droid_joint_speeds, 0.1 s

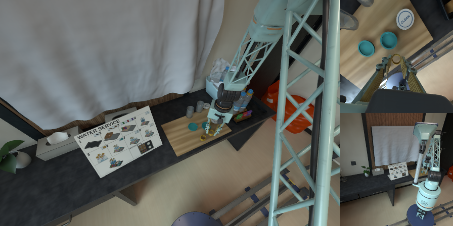R joints -21 44 125 -1 11 16, 612 219 63, 0 0 -100, 8 -100 0, 37. Torso joints 124. Base. Camera 50 246 819, 58 30 -76, 46 -89 0

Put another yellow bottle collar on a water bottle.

[0.11, -0.20, -0.30, 0.01, 0.50, -0.12, 0.79, 0.000, 0.000, 0.000, 0.00]
